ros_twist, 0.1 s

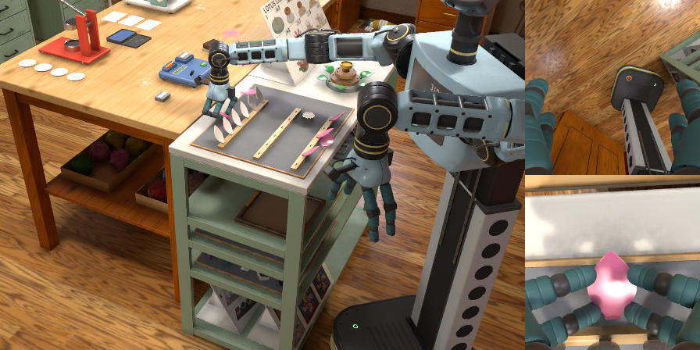R 518 -540 880, 0 0 -100, -68 -74 0, 22, tips 19 -20 109, 19 19 109, -19 18 108, -19 -18 108. L 431 348 1190, 0 0 -100, 24 -97 0, 112, tips 19 66 131, 19 -66 131, -19 -66 131, -19 66 131. Base. Camera 855 1163 1918, -22 -78 -59, -97 25 3

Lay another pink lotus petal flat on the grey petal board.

right_twist: {linear: {x: 0.000, y: 0.001, z: 0.032}, angular: {x: 0.00, y: 0.00, z: 0.00}}
right_gripper: {position: 0.007}
right_thumb: {thumb_x: 0.000, thumb_y: 0.000, thumb_z: 0.000}
right_index: {index_x: 0.000, index_y: 0.000, index_z: 0.000}
right_middle: {middle_x: 0.000, middle_y: 0.000, middle_z: 0.000}
right_ring: {ring_x: 0.000, ring_y: 0.000, ring_z: 0.000}
left_twist: {linear: {x: 0.000, y: 0.000, z: 0.000}, angular: {x: 0.00, y: 0.00, z: 0.00}}
left_gripper: {position: 0.112}
left_thumb: {thumb_x: 0.000, thumb_y: 0.000, thumb_z: 0.000}
left_index: {index_x: 0.000, index_y: 0.000, index_z: 0.000}
left_middle: {middle_x: 0.000, middle_y: 0.000, middle_z: 0.000}
left_ring: {ring_x: 0.000, ring_y: 0.000, ring_z: 0.000}
cmd_vel: {linear: {x: 0.000, y: 0.000}, angular: {z: 0.00}}
